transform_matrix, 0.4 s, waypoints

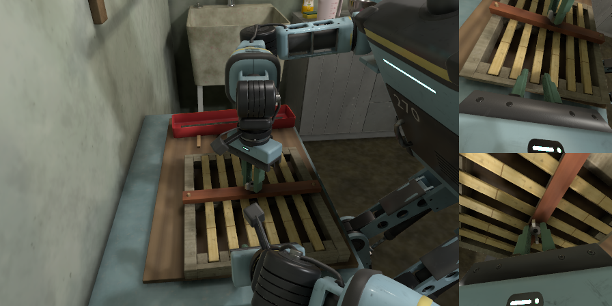R 472 1 74, 0 -1 -100, 64 -77 0, 20. L 494 167 53, 0 -77 -64, -100 0 0, 31. Base. Camera 583 540 539, -9 -82 -57, -99 12 -1
right matrix: 0.769 0.639 -0.005 0.472 0.639 -0.769 -0.006 0.001 -0.007 0.001 -1.000 0.074; gripper: 0.020
left matrix: 0.001 -1.000 0.002 0.494 -0.635 -0.003 -0.772 0.167 0.772 0.000 -0.635 0.053; gripper: 0.031
base: 0.000 0.000 0.000

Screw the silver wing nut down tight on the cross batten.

right matrix: 0.772 0.636 -0.006 0.472 0.635 -0.772 -0.012 0.001 -0.012 0.006 -1.000 0.072; gripper: 0.049
left matrix: 0.005 -1.000 -0.002 0.493 -0.643 -0.001 -0.766 0.167 0.766 0.005 -0.643 0.048
